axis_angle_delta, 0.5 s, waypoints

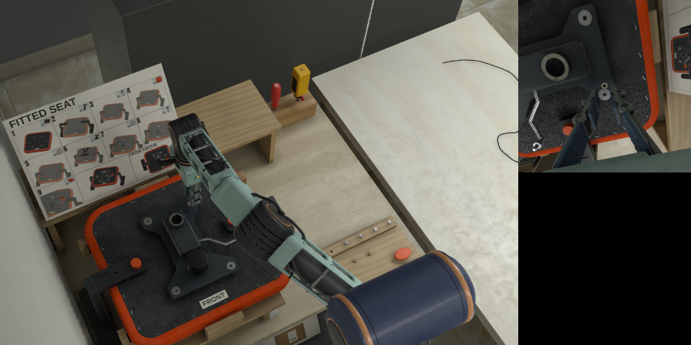R 618 199 289, 0 0 -100, 100 0 0, 21. Base. Camera -265 526 1865, 46 -27 -84, -47 -88 3

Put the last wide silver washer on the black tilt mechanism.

position: 0.1 0.6 -0.5; rotation: 0.82 -0.54 0.19 0.1; gripper: 1.2
base: 0.0 0.0 0.0
